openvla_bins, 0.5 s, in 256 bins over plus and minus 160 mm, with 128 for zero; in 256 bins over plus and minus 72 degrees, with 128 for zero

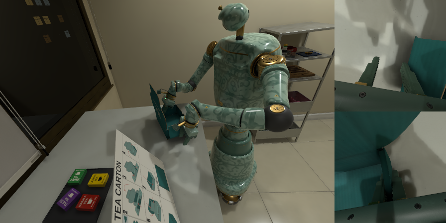R -35 13 1087, -43 84 33, -31 -49 82, 9. L 83 144 822, -18 72 67, -34 -69 65, 44. Base. Camera 631, -13 -83 -54

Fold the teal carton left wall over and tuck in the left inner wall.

128 128 128 128 128 128 16 119 103 143 125 116 138 104 128 128 128
